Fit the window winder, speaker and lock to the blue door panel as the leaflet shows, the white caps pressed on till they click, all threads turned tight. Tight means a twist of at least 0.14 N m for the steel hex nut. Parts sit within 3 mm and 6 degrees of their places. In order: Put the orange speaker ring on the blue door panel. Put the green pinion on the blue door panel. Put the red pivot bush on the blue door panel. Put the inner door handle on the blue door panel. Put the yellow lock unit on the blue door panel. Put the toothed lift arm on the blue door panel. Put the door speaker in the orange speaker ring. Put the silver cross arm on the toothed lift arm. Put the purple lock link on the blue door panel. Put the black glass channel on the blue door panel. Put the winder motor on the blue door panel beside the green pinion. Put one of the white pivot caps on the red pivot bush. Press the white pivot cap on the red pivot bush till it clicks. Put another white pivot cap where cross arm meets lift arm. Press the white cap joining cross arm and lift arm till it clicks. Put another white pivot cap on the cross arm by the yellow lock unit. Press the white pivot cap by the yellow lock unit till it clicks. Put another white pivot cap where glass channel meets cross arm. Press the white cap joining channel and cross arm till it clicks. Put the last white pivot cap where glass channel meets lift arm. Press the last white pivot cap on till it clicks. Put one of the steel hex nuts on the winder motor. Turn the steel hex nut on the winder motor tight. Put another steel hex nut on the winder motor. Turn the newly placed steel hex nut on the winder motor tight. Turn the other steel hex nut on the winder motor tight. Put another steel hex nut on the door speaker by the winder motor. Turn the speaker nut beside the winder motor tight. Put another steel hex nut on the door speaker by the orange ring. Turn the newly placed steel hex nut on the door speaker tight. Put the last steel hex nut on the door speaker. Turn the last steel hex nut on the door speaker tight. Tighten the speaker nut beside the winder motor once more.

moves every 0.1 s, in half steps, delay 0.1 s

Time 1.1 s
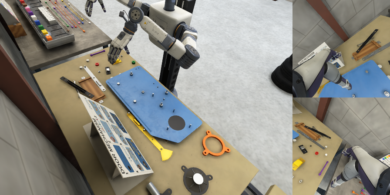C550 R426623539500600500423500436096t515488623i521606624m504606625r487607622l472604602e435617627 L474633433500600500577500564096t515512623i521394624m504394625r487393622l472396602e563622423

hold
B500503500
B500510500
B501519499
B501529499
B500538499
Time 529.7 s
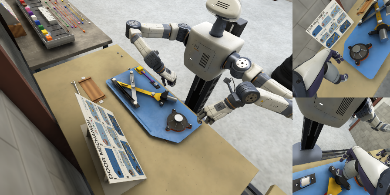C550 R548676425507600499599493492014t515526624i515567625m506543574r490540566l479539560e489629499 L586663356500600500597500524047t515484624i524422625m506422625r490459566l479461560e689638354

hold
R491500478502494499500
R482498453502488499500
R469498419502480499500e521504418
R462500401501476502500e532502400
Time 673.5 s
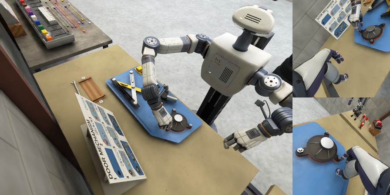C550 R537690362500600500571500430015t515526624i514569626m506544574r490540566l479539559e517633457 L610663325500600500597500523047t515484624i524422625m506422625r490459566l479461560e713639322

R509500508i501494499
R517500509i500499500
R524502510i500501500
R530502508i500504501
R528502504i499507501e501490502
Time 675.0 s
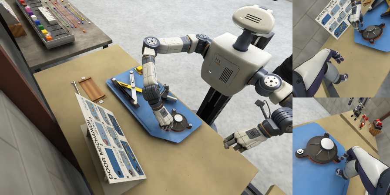C550 R538690361500600500571500430018t515526624i514575626m506544574r490540566l479539559e517633457 L610663325500600500597500523047t515484624i524422625m506422625r490459566l479461560e713639322

R498500507i501490499
R509500508i501495499
R517500509i500499500
R517500509i500502500
R514502506
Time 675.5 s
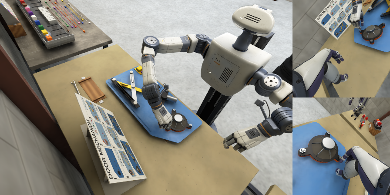C550 R538690363500600500571500430011t515526624i515562624m506544574r490540566l479539559e516632459 L610663325500600500597500523047t515484624i524422625m506422625r490459566l479461560e713639322

Ri499507501
Ri499508502
Ri499509502
R508502498i499511502
R515502500i499512502
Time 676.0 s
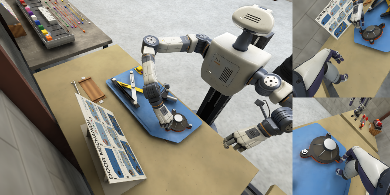C550 R539690364500600500571500430011t515526624i516562624m506544574r490540566l479539559e516632459 L610663326500600500597500523047t515484624i524422625m506422625r490459566l479461560e713639322

R523502501i499513502e501488498
R527502498i499514502e502488499
R521502494i498516502
R511500488i498516502
R497500489i498509501
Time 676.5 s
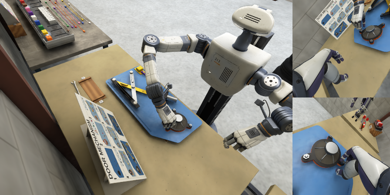C550 R543690363500600500571500430019t515526624i514576626m506544574r490540566l479539559e516631459 L610663325500600500597500523047t515484624i524422625m506422625r490459566l479461560e713639322

R487502491i500497500
R481502493i501491499
R477500492i501490499
R473500494i500489498
R472500498i500487498
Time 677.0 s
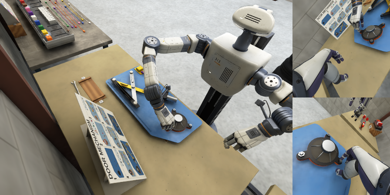C550 R539690361500600500572500430019t515526624i514576626m506544574r490540566l479539559e517632457 L610663325500600500597500523047t515484624i524422625m506422625r490459566l479461560e713639322

R480500504i501486498
R494500508i502488498
R505500509i501497500
R515500508i500503501
R519500509i499505501
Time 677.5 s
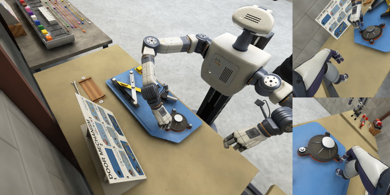C550 R538690363500600500571500430011t515526624i516562624m506544574r490540566l479539559e516633458 L610663325500600500597500523047t515484624i524422625m506422625r490459566l479461560e713639322

R523500508i499506501
R529502506i499508501
R528502502i499510502
R520502496i499511502
R510500491i498514503
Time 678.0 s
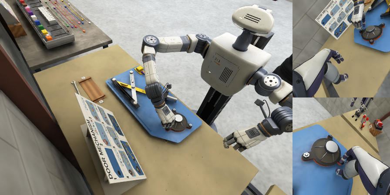C550 R543690365500600500571500430011t515526624i516561624m506544574r490540566l479539559e516632459 L610663326500600500597500523047t515484624i524422625m506422625r490459566l479461560e713639322

R498500488i498514502
R488500487i498512502e503500489
R479500485e503500489
R474500483i497510501e503496491
R469502482e502504493
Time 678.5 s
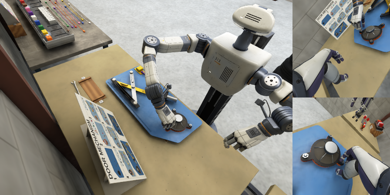C550 R542690364501600501573500431015t515526624i518569626m506544574r490540566l479539559e517632457 L610663326500600500597500523047t515484624i524422625m506422625r490459566l479461560e713639322

R468502483i495508500e501502498
R466502483i493506500
R468504483i492503500
R469504482i491501500
R474504483i491498499
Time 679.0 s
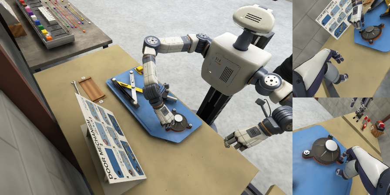C550 R540690364501600502574500433018t515526624i520574627m506544574r490540566l479539559e517633457 L611663326499600500597501523047t515484624i524422625m506422625r490459566l479461560e713639322

R476504484i491497499
R481504487i491495498
R486504490i491494498
R491504490i492493498
R495502491i494493498
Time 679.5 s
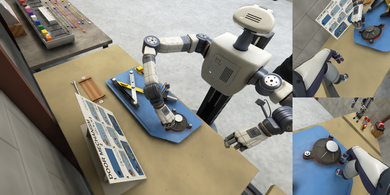C550 R542690365501600501574500432017t515526624i515572626m506544574r490540566l479539559e516633458 L611663326499600500597501523047t515484624i524422625m506422625r490459566l479461560e713639322

R498502492i495493498
R498502494i496494498
R501502496i496494498
R503500495
Ri496496499
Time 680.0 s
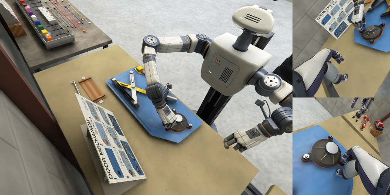C550 R543690364500600500572500430013t515526624i515565625m506544574r490540566l479539559e516632459 L610663325500600500597500523047t515484624i524422625m506422625r490459566l479461560e713639322

R498500494
R494500494i496499499
R489500491
R482500489i495500500
R475500487i495501500
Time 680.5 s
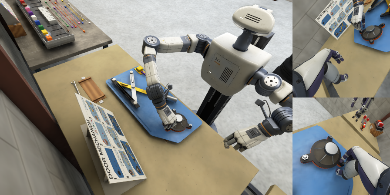C550 R543690364500600501572500431013t515526624i515564624m506544574r490540566l479539559e517633458 L610663326500600500597500523047t515484624i524422625m506422625r490459566l479461560e713639322

R469500486i495502500
R464500484
R464502484i495502500
Re501490502
R468502483i494501500
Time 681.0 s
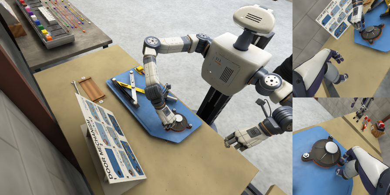C550 R543690364501600502574500432014t515526624i516567626m506544574r490540566l479539559e517633457 L611663326499600500597501523047t515484624i524422625m506422625r490459566l479461560e713639322

hold
Ri494500499
hold
R465502481
R461502481
R459502481
R459502481i493498499
